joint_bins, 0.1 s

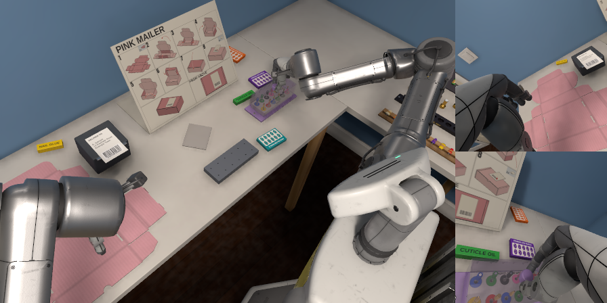R joints 15 108 -28 131 50 -69 101, 516 -541 90, 8 -4 -100, 70 -71 8, 6, tips 16 35 134, 17 66 135, 7 49 68, -11 47 60. L joints 98 88 -55 109 -86 91 -134, 509 281 335, 0 0 -100, -100 0 0, 104, tips 9 10 133, 25 -112 135, 6 -113 135, -11 -113 131. Torso joints 519. Camera 143 417 977, 30 -54 -78, -82 -56 7

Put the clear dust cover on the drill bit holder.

128 128 128 128 128 128 128 0 128 128 128 128 128 128 128 128 128 128 128 128 128 128 128 128 128 128 128 255 128 128 128 128 128 128 128 128 128 128 128 128 128
